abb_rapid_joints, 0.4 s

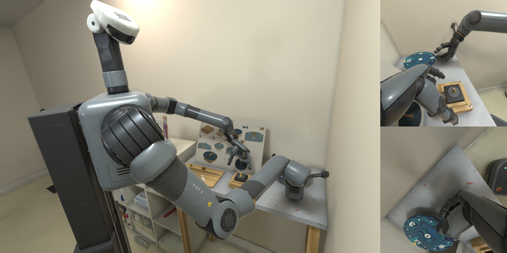R joints 28 7 -19 72 36 -60 150, 696 -45 58, 62 74 -24, -16 -18 -97, 20, tips 17 28 124, 25 65 125, 6 65 125, -14 66 121. L joints 50 63 -68 93 118 -44 -13, 535 151 93, -42 -36 -83, -74 66 9, 62, tips 17 6 124, 29 -101 125, 6 -43 75, -13 -41 66. Torso joints 777. Base. Camera 106 -595 592, 24 92 -30, 95 -28 -11
T_ROB_R: MoveAbsJ [27.7,7.3,-19.1,71.9,35.7,-59.8,149.5], vmax, fine, tool0;
T_ROB_R: g_MoveTo 20.2;
T_ROB_R: Set_thumb [17.2,28.1,123.6];
T_ROB_R: Set_index [25.2,65.1,124.6];
T_ROB_R: Set_middle [5.6,64.6,124.9];
T_ROB_R: Set_ring [-14.2,65.6,121.2];
T_ROB_L: MoveAbsJ [49.9,63.4,-67.6,92.5,117.8,-43.8,-13.0], vmax, fine, tool0;
T_ROB_L: g_MoveTo 62.1;
T_ROB_L: Set_thumb [16.7,6.3,123.5];
T_ROB_L: Set_index [28.6,-101.3,124.9];
T_ROB_L: Set_middle [5.6,-43.3,74.7];
T_ROB_L: Set_ring [-13.1,-40.5,66.3];
Set_torso [777.5];
Set_base [0.0,0.0,0.0];

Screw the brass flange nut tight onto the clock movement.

T_ROB_R: MoveAbsJ [32.9,4.5,-19.9,63.5,36.0,-56.6,149.0], vmax, fine, tool0;
T_ROB_R: g_MoveTo 9.5;
T_ROB_R: Set_thumb [17.1,36.8,121.8];
T_ROB_R: Set_index [25.0,59.9,123.3];
T_ROB_R: Set_middle [5.6,61.6,123.9];
T_ROB_R: Set_ring [-14.0,57.8,121.2];
T_ROB_L: MoveAbsJ [40.2,82.2,-71.9,112.3,103.8,-24.3,-10.4], vmax, fine, tool0;
T_ROB_L: g_MoveTo 31.8;
T_ROB_L: Set_thumb [16.9,-16.2,107.7];
T_ROB_L: Set_index [26.8,-80.6,113.0];
T_ROB_L: Set_middle [5.6,-43.3,74.8];
T_ROB_L: Set_ring [-13.4,-40.8,66.1];
